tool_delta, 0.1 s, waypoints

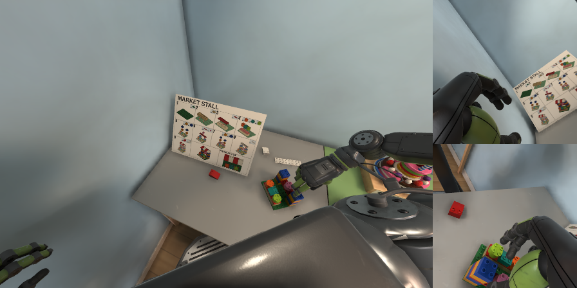R 310 495 198, 0 100 -4, -97 -1 -23, 48, tips 15 11 126, 22 85 127, 6 64 119, -10 40 66, -21 39 60. L -344 365 -4, 33 64 69, -29 77 -57, 42, tips 15 -18 124, 24 -76 126, 6 -75 125, -10 -40 66, -21 -39 59. Base. Head -19 51. Camera 636, 0 77 63, 100 0 0

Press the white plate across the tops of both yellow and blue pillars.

R500501500500499500519t500477497i494521496m500479459r500500500l501500499 L500500500499500499500t500501500i500499500m500500500r500500500l500500499 B500500500 E502500
